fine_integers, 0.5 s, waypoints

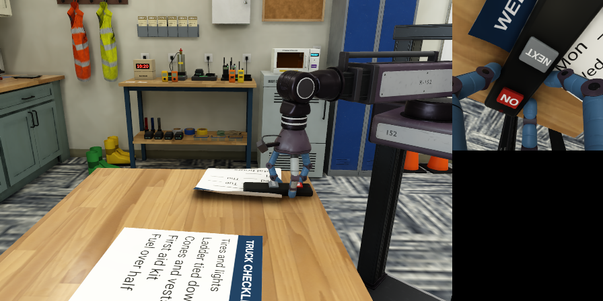R 503 -162 917, 0 0 -100, -71 -70 0, 48, tips 0 -42 147, 22 17 145, -21 16 144. Camera 1148 289 1260, -65 -69 -31, -73 68 1
50348,-16202,91704,-28984,12060,-1,4821,0,-4153,14652,2202,1679,14463,-2149,1650,14441

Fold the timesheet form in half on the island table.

50345,-16200,91857,-28985,12056,0,3322,0,-1983,14068,1894,-103,14072,-1891,-70,14065
